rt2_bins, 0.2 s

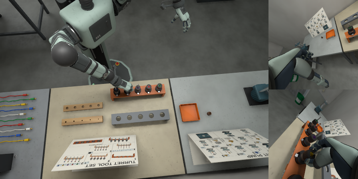R 432 -102 147, 0 0 -100, 87 49 0, 27, tips 11 19 105, 20 58 105, 5 58 106, -8 34 48. L 430 346 355, 0 0 -100, -100 0 0, 81, tips 13 10 103, 18 -89 104, 3 -89 105, -11 -90 102. Base. Camera 711 -310 1087, -24 24 -94, 71 71 0

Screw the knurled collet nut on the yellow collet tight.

0 128 127 129 127 128 69 217 128 128 128 128 128 128 128 128 128 128 128 128 128 128 128 128 128 128 0 128 128 128 128 128 128 128 128 128 128 128 128 128 128 128
